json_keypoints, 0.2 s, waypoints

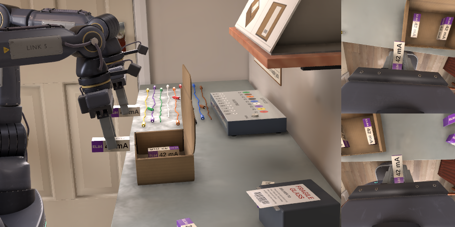R 388 -164 132, 17 0 -99, 0 -100 0, 25. L 416 120 131, 18 0 -98, 0 -100 0, 25. Base. Camera 449 -1258 483, 6 96 -26, 100 -8 -5
{"right": {"points": [367.8, -163.8, 250.2, 388.1, -141.6, 131.8, 388.0, -186.9, 132.0]}, "left": {"points": [393.7, 120.1, 248.7, 415.6, 97.5, 130.8, 415.8, 142.7, 130.8]}, "base": [0.0, 0.0, 0.000]}

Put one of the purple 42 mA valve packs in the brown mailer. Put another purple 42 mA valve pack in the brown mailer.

{"right": {"points": [367.3, -164.9, 249.9, 388.0, -142.9, 131.7, 388.2, -186.6, 131.7]}, "left": {"points": [451.5, 29.5, 238.4, 471.9, 7.5, 120.3, 472.4, 50.6, 120.1]}, "base": [-0.1, -0.3, 0.000]}
